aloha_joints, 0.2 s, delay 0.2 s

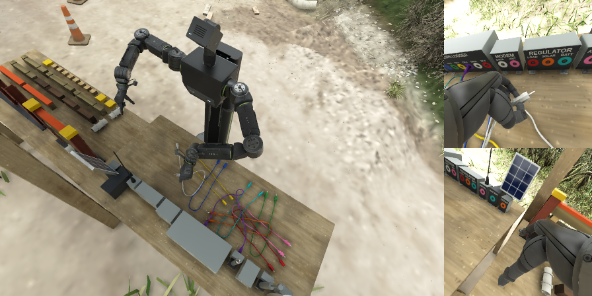R joints 100 104 -109 129 81 -44 26, 393 -349 171, -2 26 -97, 100 9 0, 61, tips 13 -11 103, 13 89 104, 5 37 63, -8 34 56, -18 32 50. L joints 81 50 -102 112 47 -63 116, 523 160 90, 1 -40 -91, -83 -52 22, 3, tips 15 -27 90, 15 -49 92, 6 -38 53, -8 -35 47, -19 -35 43. Torso joints 750. Base. Camera 849 537 1182, -48 -23 -85, -56 83 9
[1.421, 0.881, -1.783, 1.956, 0.827, -1.103, 2.021, 0.04, 0.015, -0.027, 0.090, 0.015, -0.049, 0.092, 0.006, -0.038, 0.053, -0.008, -0.035, 0.047, -0.019, -0.035, 0.043, 1.737, 1.810, -1.898, 2.246, 1.415, -0.774, 0.454, 0.75, 0.013, -0.011, 0.103, 0.013, 0.089, 0.104, 0.005, 0.037, 0.063, -0.008, 0.034, 0.056, -0.018, 0.032, 0.050, 0.750, 0.000, 0.000, 0.000]

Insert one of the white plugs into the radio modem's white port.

[1.389, 0.855, -1.725, 1.814, 0.888, -1.216, 2.231, 0.00, 0.018, -0.049, 0.077, 0.020, -0.027, 0.075, 0.006, -0.038, 0.053, -0.008, -0.034, 0.048, -0.018, -0.035, 0.043, 1.738, 1.811, -1.898, 2.246, 1.416, -0.774, 0.452, 0.75, 0.013, -0.010, 0.103, 0.013, 0.089, 0.104, 0.005, 0.037, 0.063, -0.009, 0.033, 0.055, -0.017, 0.032, 0.050, 0.750, 0.000, 0.000, 0.000]
